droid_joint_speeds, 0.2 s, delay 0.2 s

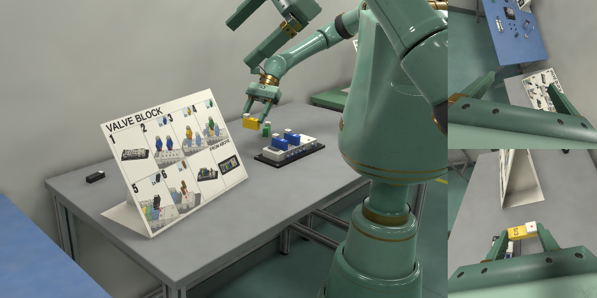R joints 32 74 -61 104 -80 38 -72, 402 -296 139, 33 62 -71, 89 -46 1, 57. L joints 0 76 48 133 122 -118 -78, 362 423 510, 72 2 -69, 35 -87 35, 110. Torso joints 484. Base. Camera 284 1147 624, 14 -91 -38, -99 -15 0

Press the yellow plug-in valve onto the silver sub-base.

[-0.48, 0.58, -0.26, 0.62, 0.25, -1.09, 0.32, 0.57, 0.00, 0.00, 0.00, 0.00, 0.00, 0.01, 0.00, 0.00, 0.000, 0.000, 0.000, 0.00]
